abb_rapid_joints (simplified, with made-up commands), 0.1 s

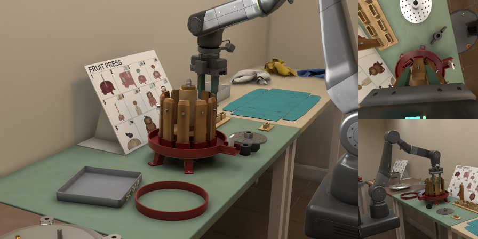R joints 3 29 81 0 69 -74, 542 -95 182, 0 0 -100, -95 32 0, 40. Torso joints 378. Base. Camera -51 1274 542, 43 -86 -28, -89 -45 2
MoveAbsJ [3.4,29.0,81.4,-0.2,69.4,-74.5], v10, fine, tool0;
g_MoveTo 39.8;
Set_torso [377.9];
Set_base [0.0,0.0,0.0];

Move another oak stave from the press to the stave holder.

MoveAbsJ [3.4,29.1,81.3,-0.1,69.6,-74.5], v10, fine, tool0;
g_MoveTo 0.0;
